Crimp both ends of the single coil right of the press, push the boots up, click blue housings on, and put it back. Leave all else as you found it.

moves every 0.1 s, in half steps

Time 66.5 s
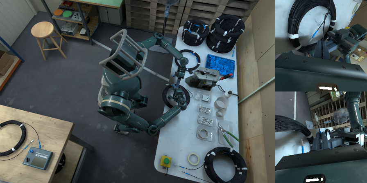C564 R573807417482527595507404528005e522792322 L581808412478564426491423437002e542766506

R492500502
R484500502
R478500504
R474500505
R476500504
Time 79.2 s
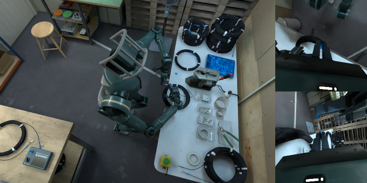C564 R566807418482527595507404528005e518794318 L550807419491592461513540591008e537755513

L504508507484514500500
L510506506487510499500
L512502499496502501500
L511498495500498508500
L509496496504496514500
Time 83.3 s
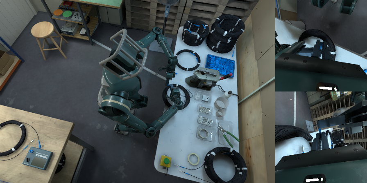C564 R568807417484527595506404529005e518794318 L560808417487588454519547586008e539757512

R487498505501496502519
hold
L506500500
hold
hold
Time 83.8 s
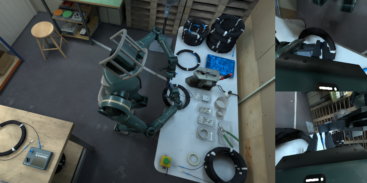C564 R566807418482527595507404529024e518794318 L561808417489588454519547586008e539756512

hold
R503500495
R505496486
R508492469499502498500
R513486447499504498500e496486460
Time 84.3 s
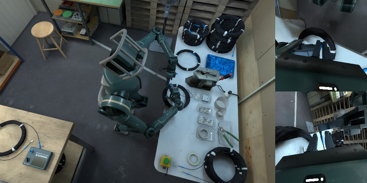C564 R567807416482527595507404529024e518794316 L561808417489588454519547586008e539756512

R511484425495508497500
R505486410487514497500
R494488398480522495500
R488490390474528494500
R483492387472532495500
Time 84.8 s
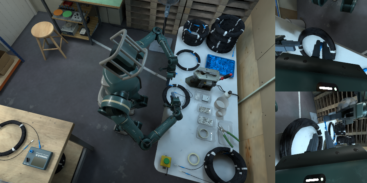C564 R568803393496538592508408538024e509787294 L561808417489588454519547586008e539757512

R480494385470534497500
R480494385471534499500
R480492385469534500500
R484494401473528501500
R488496429482520501500
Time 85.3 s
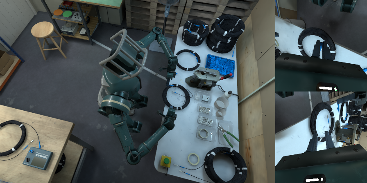C564 R563801363524562575521421558024e490772273 L561808417489588454519547586008e539757512

R493498458490512501500
hold
hold
hold
R500500500
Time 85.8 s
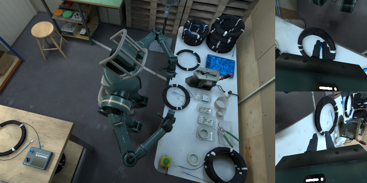C564 R561801355529566569526425561024e487770271 L561808417489588454519547586008e539757512

L500500500502500499500
L505508495509492496500
L513518488521480492500
L524532479536464488500
L531540475549452483500
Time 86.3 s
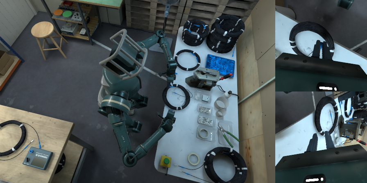C564 R561801355529566569526425561024e487770270 L565813414502596472504528596008e546759505

L533544475552448484500
L527544478544454488500
L517546485529470492500
L507542494514486496500
L502534499
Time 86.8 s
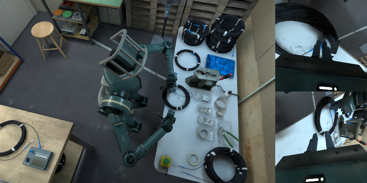C564 R561801355529566569526425561024e487770270 L570824410513599503477500597008e559766483

L500522500
L500512500
hold
L500500500
hold
L500500500500500500524
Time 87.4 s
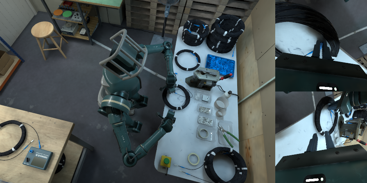C564 R561801355529566569526425561024e487770270 L570827410513599503477500597008e559768483

hold
hold
hold
hold
hold
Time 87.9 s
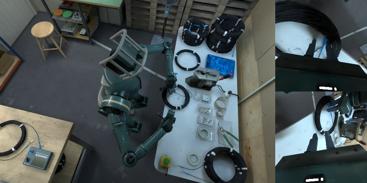C564 R561801355529566569526425561024e487770270 L570827410513599503477500597032e559768483

hold
L500498500
L500496500
L500480500
L500464500e507478502
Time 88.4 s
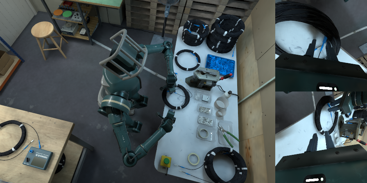C564 R561801355529566569526425561024e487770270 L570824410513599503477500597032e559767483

L500446500500496500500
L502436499500490500500
L507446494501472502500
L510464489499454504500
L513480486499438504500
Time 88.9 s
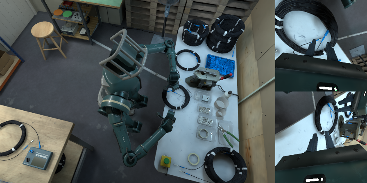C564 R561801355529566569526425561024e487770270 L572811409511599506453500588032e562762481

L515492488497428505500
L517496485497424503500
L519496485497422503500
L518496483497424503500
L519496485494424502500
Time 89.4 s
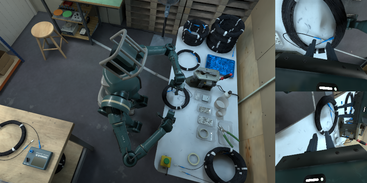C564 R561801355529566569526425561024e487770270 L576810404503600508407500537032e564764474

L517496485494422502500e503502489
L517496485494422502500
L518496483496424501500
L519496485496424499500
L519494485496422499500
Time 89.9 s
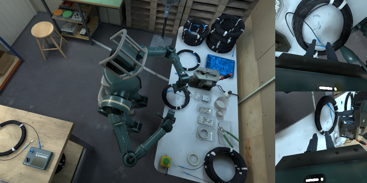C564 R561801355529566569526425561024e487770270 L581809400499600504406500466032e564766471

L517496485496422499500
L517496485495426497500
L517496485495432497500
L512496489498448499500
L509498494499466498500
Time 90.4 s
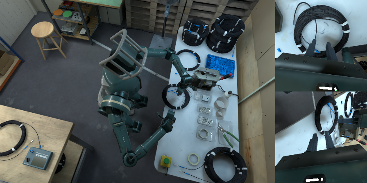C564 R561801355529566569526425561024e487770270 L585808397499600500439500421032e564768467

L503500497499482498500
hold
L500500500
hold
L501502502500500500491
L504512507500502500500
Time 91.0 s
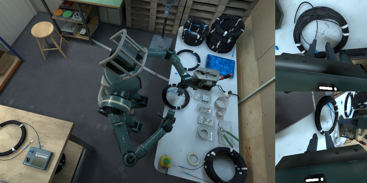C564 R561801355529566569526425561024e487770270 L586808397500600500445500416024e564768467

L508526514
L511546520500502500500
L512562522
L510560514
L503548505
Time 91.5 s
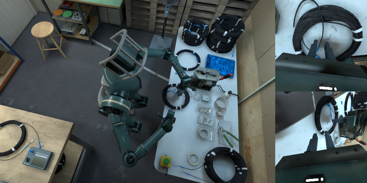C564 R561801355529566569526425561024e487770270 L588821401500600500444500417023e562773471

L501530502e497506503
L500518500e499500504
hold
hold
hold
hold
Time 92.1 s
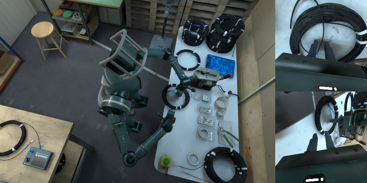C564 R561801355529566569526425561024e487770270 L588825401500600500444500417023e561774471

L500500500500502500477
hold
hold
hold
hold
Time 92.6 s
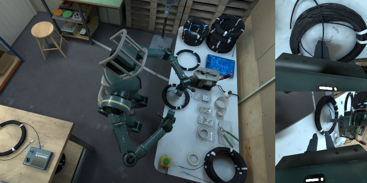C564 R561801355529566569526425561024e487770270 L588825401500600500444500417001e561774471

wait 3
R500500500498500501506 L503494497
L507484496
L509468494498498501500
L508454492494496502500
R501500502 L500456485482492509500
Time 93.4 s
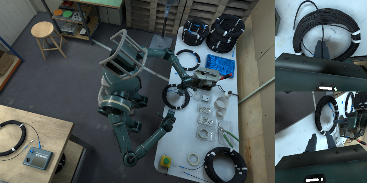C564 R561801355529567568526426562030e487770271 L590818400499600498445498417001e562772470

R504502509502496501500 L494466479467484517500
R511506528503486505500 L486486471448474524500
R519510549505476511500 L482498463433468530500
R527514571508464514500 L482504463427466528500
R533514586508456516500 L485502465427468523500
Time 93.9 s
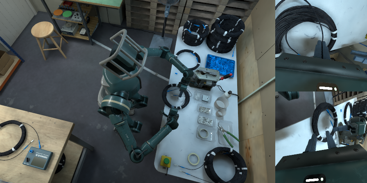C564 R564802363516566573522425562030e500775278 L587814393486589456467454418001e554781481

R534516592507454519500 L489502472442474515500
R532514585505458517500 L493500481463482508500
R523510564504468514500 L496500491482492503500
R515506542502480508500 L497500497494498502500
R507502519501492504500 L500500500498500501500
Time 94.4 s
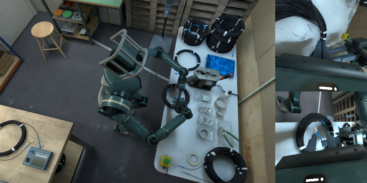C564 R572806384478561576510424564030e522777301 L584815387489564424486424437001e544788487

R502502506
R500500500500500500500
hold
hold
R502510501500496494492
R503520503501490487500
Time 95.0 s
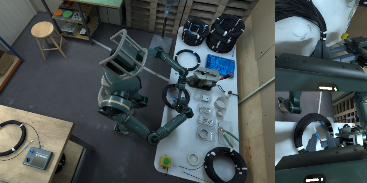C564 R573807385477561575507424564026e523777302 L584815388489564424486423437001e544788487

R504532509499486482500
R505540513498482478500
R506536517500486484500
R505528519499492490500
R504518515
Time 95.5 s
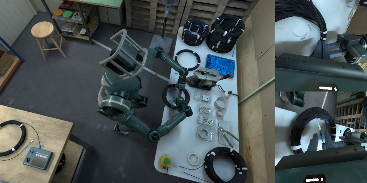C564 R574815389477565573488424564022e524780307 L584815388489564424486423437001e544788487

R501510510
R501504504
hold
hold
hold
R500500500500500500478
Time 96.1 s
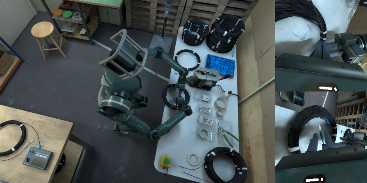C564 R574817390477565572488424564022e525780308 L584815388489564424486423437001e544788487

hold
hold
hold
hold
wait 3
R500500500500500500507 L500500500500500500524
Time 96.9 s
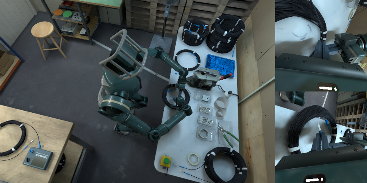C564 R574817390477565572488424564005e525780308 L584815387489564424486423437001e544789487

hold
hold
hold
R500500500
L500500500
L500498500
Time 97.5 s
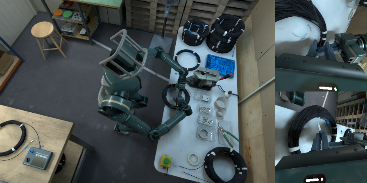C564 R574817390477565572488424564005e525780308 L584815387489564424486423437025e544789487

L501496502
L501484512
L502468524
L503462543506502498500e504466530
L507468564516504498500
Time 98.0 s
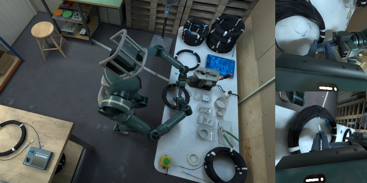C564 R574817390477565572488424564005e525780308 L585810391489564424486424437025e544785491

L506482587528506495500
R500498500501502504500 L505500606538508494500
R498492501504506507500 L506510616546510492500
R499484502507508513500 L507516620549512489500
R501480502511510518500 L505516623548512487500
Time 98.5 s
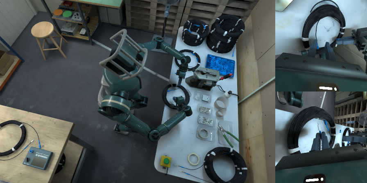C564 R574815390476562575494422562005e524781308 L586808421489588453475452416025e543772502

R501478504512512522500 L506516625548512487500
R499480502509512518500 L505516621548512487500
R501484502507508513500 L506516616546512488500
R501490502504504507500 L505512600538510488500
L504508571529506490500
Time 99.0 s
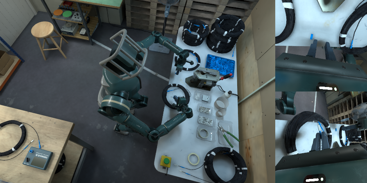C564 R574810391474552581510418556005e524782308 L588812452498600493463492408025e538764510

L502506539517504495500
L502502516
L501500504
hold
hold
hold
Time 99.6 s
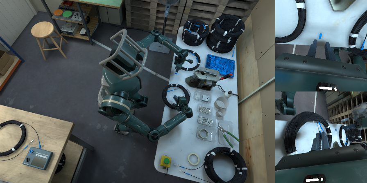C564 R574810391474552581510418556005e524782308 L588813457500600500461500408025e537763511

L504512499500502500500
L506526498500504500500
L508542500500506500500
L510552499499506498500
L508550500
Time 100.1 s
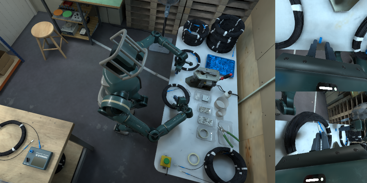C564 R574810391474552581510418556005e524782308 L589819457500600500458500409025e537766510

L502542499500502500500
L500528500
L500518500
hold
hold
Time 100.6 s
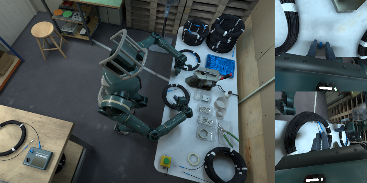C564 R574810391474552581510418556005e524782308 L590828457500600500457500410025e537768510

L500500500
hold
L500500500500500500474
hold
hold
hold
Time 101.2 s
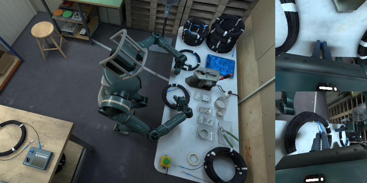C564 R574810391474552581510418556005e524782308 L590828457500600500457500410008e537768510

hold
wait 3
L500490500
L499476498500502500500
L496460491500510500500
L489452482500524500500
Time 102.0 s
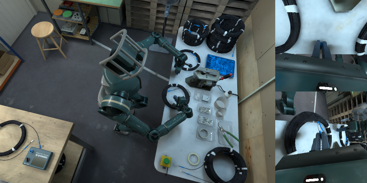C564 R574810391474552581510418556005e524782308 L590823456500600500454500411008e537767510

L480454464500548500500
L471460446500570500500e521492486
L464466435502584499500
L463470431502590499500
L461472430500592500500
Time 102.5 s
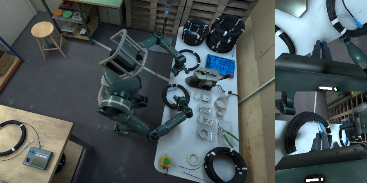C564 R574810391474552581510418556005e524782308 L583813444500600500414501449008e543766505

L463470431500590500500
L462472435499592496500
L461478440498592492500
L460486450494588485500
L460492457488588478500
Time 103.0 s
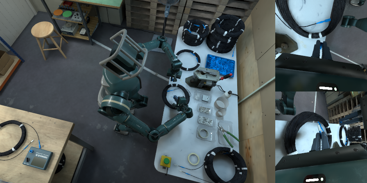C564 R574810391474552581510418556005e524782308 L572806425506600496408507539008e550767498

L459498463483588474500
L460500465477586475500
L460500467472586480500
L460500467469584483500
L464500464461574485500
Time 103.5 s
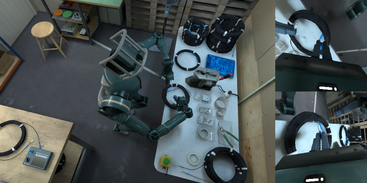C564 R574810391474552581510418556005e524782308 L561806416511593466467536587008e541766508

L471502460452562490500
L478502456443546496500
L486502454436532502500
L494504452441522505500
L500504452452514504500e496530491
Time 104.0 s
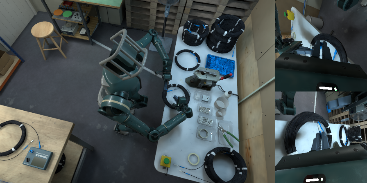C564 R574810391474552581510418556005e524782308 L555807404493564423501577564008e530766515

L505504447470508504500e513538478
L507506448486504502500e522540467
L505506457e522530474
L503504472498500501500
L503500487
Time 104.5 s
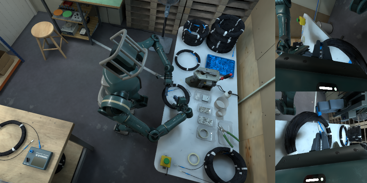C564 R574811391474552581510418556005e524782308 L556808392488551415502586551008e535774508

L501500496
hold
hold
R499500498500500500490
hold
R500500500
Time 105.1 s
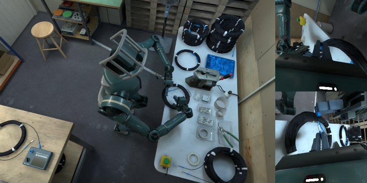C564 R574810391474552581510418556005e524782308 L557808391488551415502586551008e535775508

hold
hold
hold
hold
hold
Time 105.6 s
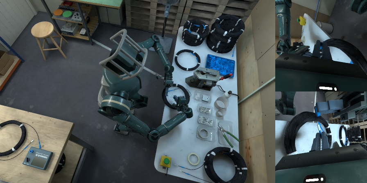C564 R574810391474552581510418556005e524782308 L557808392488551415502586551008e535775508

hold
hold
L499500498498496501500
L499500496495492503500
L498500494491490506500
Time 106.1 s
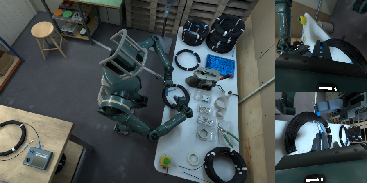C564 R574810391474552581510418556005e524782308 L557808391490550414499587550008e534775508

L500498492488486509500
L501498489486484510500
L499498490486484508500
L500498492489488507500
L501500496493492506500
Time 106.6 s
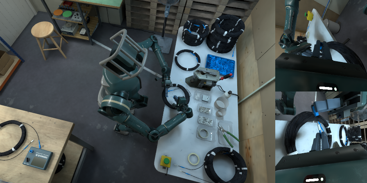C564 R574810391474552581510418556005e524782308 L556807389498539408487591539008e531777509

L499500498497496503500
hold
L500500500
hold
hold
L500500500504502499500
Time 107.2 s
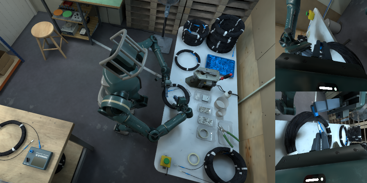C564 R574810391474552581510418556005e524782308 L557808388499538408485591538008e531777509

L500500500508504500500
L500502500515508500500
L498502501516510500500
L501502502515510500500
L501500502511506501500
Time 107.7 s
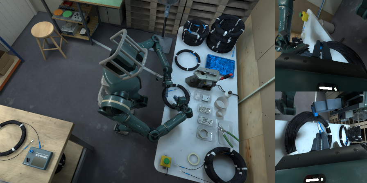C564 R574810391474552581510418556005e524782308 L557808389493549413488586549008e535776507

L501500502506502500500
hold
L500500500
hold
L502500499
L508500498496498501500
L516500498494496502500
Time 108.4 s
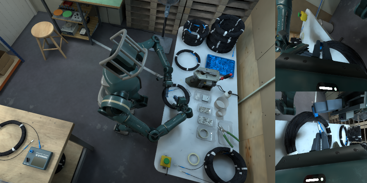C564 R574810391474552581510418556005e524782308 L557808389493550414488586550008e536776507

L516502500
L515502500
L512500499500502506500
L508498500498504515500
L507496502499506519500
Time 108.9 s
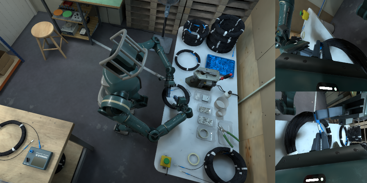C564 R574810391474552581510418556005e524782308 L561808389490547412483586548008e536777505

L507492502499506519500
L506494500
L506500500
L504504499
L501510498
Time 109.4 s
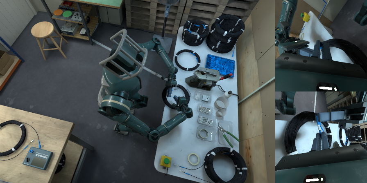C564 R574810391475552581510418556005e524782308 L562807389483545412477585548008e537779504

L499512498
L498510501
L499508498500498494500
L499508498502494485500
L500506500502494483500
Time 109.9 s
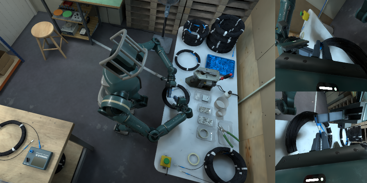C564 R574811391474553581510418556005e524782308 L562809388488546412481586548008e537779504

L500502500502496483500
L504498499501498489500e503490503
L506496500
L504498501
hold
